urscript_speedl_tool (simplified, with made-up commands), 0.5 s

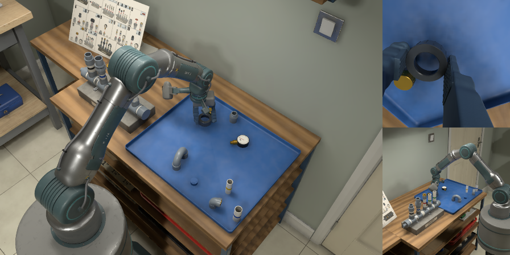R 41 1177 995, 1 100 0, -100 1 -6, 55. Base. Camera 1209, 1 78 63, 100 -1 0

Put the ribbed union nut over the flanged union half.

speedl(in_tool([-0.039, 0.107, -0.189, 0.00, -0.01, -0.26]), a=5)
rq_move(127)
set_base([0.000, 0.000, 0.000])
